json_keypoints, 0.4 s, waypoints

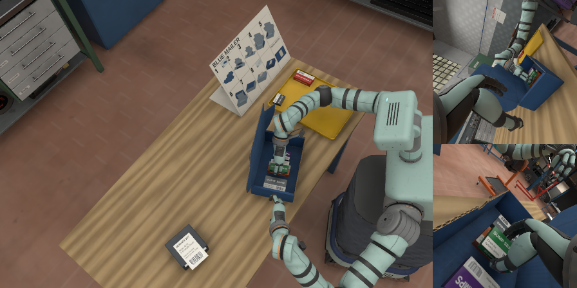R 539 18 40, 0 0 -100, 2 100 0, 49, tips 12 9 105, 19 70 105, 3 71 105. L 529 261 183, 35 -31 -88, -10 93 -36, 60, tips 13 -3 105, 18 -76 105, 3 -76 105. Base. Camera 497 679 1423, 20 -45 -87, -96 -25 -10
{"right": {"points": [538.9, 17.9, 159.9, 538.5, -16.1, 39.7, 539.8, 52.8, 40.0], "thumb": [11.9, 9.0, 104.6], "index": [18.6, 70.2, 105.1], "middle": [3.3, 71.0, 105.3]}, "left": {"points": [487.6, 298.2, 289.5, 525.3, 297.6, 168.8, 532.9, 223.6, 197.9], "thumb": [12.9, -3.2, 104.6], "index": [18.1, -76.0, 105.3], "middle": [3.2, -75.5, 105.3]}, "base": [0.0, 0.0, 0.000]}

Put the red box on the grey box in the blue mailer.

{"right": {"points": [538.9, 18.0, 160.0, 538.4, -19.3, 39.8, 539.8, 56.1, 40.1], "thumb": [12.9, 5.3, 104.6], "index": [17.6, 72.7, 105.1], "middle": [3.3, 73.7, 105.4]}, "left": {"points": [487.5, 298.3, 289.6, 525.1, 298.1, 168.7, 532.8, 223.5, 198.1], "thumb": [12.1, -3.5, 104.5], "index": [18.1, -75.6, 105.3], "middle": [3.2, -75.8, 105.3]}}
